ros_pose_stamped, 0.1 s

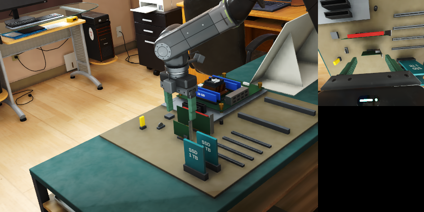R 591 189 106, 0 0 -100, -100 1 0, 85. Base. Camera -230 970 670, 69 -58 -43, -68 -73 -10
pose: {position: {x: 0.5908, y: 0.1887, z: 0.1064}, orientation: {x: 0.703, y: -0.711, z: 0.002, w: 0.001}}
gripper: {position: 0.0855}
base: {forward: 0.0000, left: 0.0000, turn_left: 0.000}

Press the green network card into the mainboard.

pose: {position: {x: 0.5906, y: 0.1889, z: 0.0901}, orientation: {x: 0.703, y: -0.711, z: 0.002, w: 0.001}}
